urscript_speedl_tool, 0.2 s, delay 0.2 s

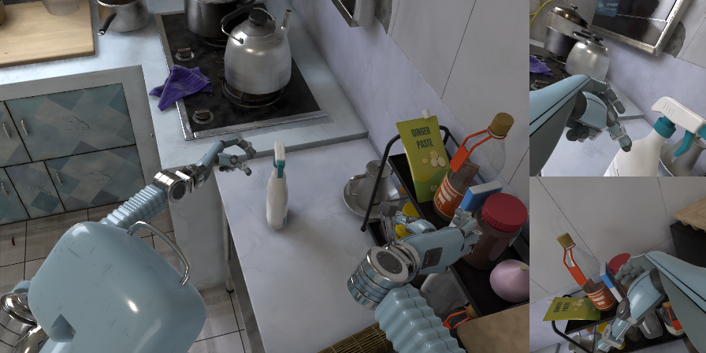R 308 730 569, -14 43 89, 98 16 8, 108, tips 16 23 126, 25 155 127, 7 155 127, -11 156 122, -28 156 103. L -28 1013 972, 89 44 -7, -10 6 -99, 50, tips 16 -56 128, 25 -122 128, 7 -122 127, -9 -63 70, -21 -61 61. Camera 1236, 1 74 67, 100 -2 0

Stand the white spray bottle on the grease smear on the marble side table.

speedl(in_tool([0.000, 0.000, 0.000, 0.00, 0.00, 0.00]), a=5) # right
rq_move(0) # right
set_thumb([0.000, 0.000, 0.000]) # right
set_index([0.000, 0.000, 0.000]) # right
set_middle([0.000, 0.000, 0.000]) # right
set_ring([0.000, 0.000, 0.000]) # right
set_little([0.000, 0.000, 0.000]) # right
speedl(in_tool([0.006, 0.013, -0.034, 0.00, 0.00, 0.00]), a=5) # left
rq_move(139) # left
set_thumb([0.000, 0.000, 0.000]) # left
set_index([0.000, 0.000, 0.000]) # left
set_middle([0.000, 0.000, 0.000]) # left
set_ring([0.000, 0.000, 0.000]) # left
set_little([0.000, 0.000, 0.000]) # left
